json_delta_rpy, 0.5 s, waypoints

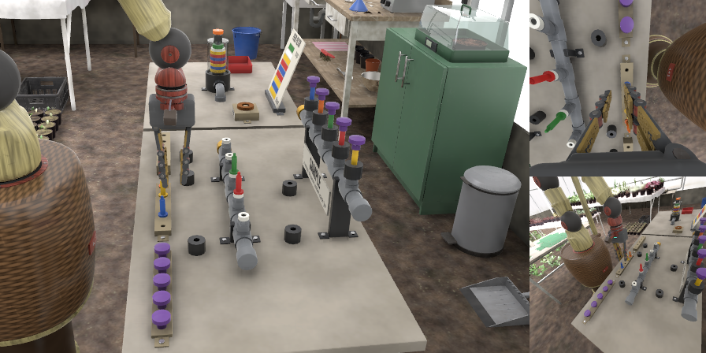R 383 34 120, 0 0 -100, -100 -10 0, 26. Camera 505 -1079 697, 6 89 -46, 100 -5 4

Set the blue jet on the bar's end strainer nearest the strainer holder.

{"arm": {"position": {"x": -28.2, "y": 6.1, "z": -21.4}, "rotation": {"roll": -0.2, "pitch": 0.2, "yaw": -0.2}}}
